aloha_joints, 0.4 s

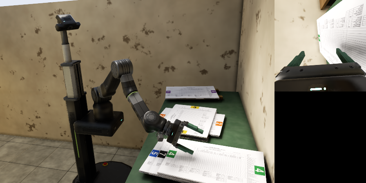R joints 42 61 64 -73 -34 -34, 741 -486 988, 93 -13 -34, -34 5 -94, 110. Torso joints 433. Base. Camera 777 -1440 1562, -28 90 -33, 96 28 -6
[0.739, 1.073, 1.110, -1.267, -0.591, -0.593, 1.00, 0.433, 0.000, 0.000, 0.000]

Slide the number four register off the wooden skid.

[0.734, 1.104, 1.111, -1.219, -0.597, -0.648, 1.00, 0.433, 0.000, 0.000, 0.000]
